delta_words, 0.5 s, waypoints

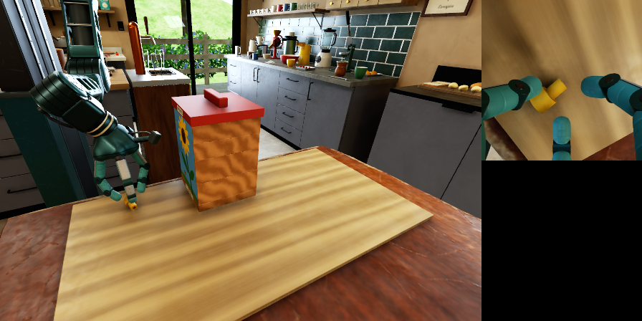R -253 339 449, 17 97 -20, -46 -10 -88, 43, tips 0 -30 152, 25 15 152, -26 15 152. Base. Camera 400, 1 48 88, 100 -3 0

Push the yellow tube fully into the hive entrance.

R left 13 down 3 away 14 tipnear 32 ccw 6 tipright 23 open 1t500500500i500500500m500500500 B500500500
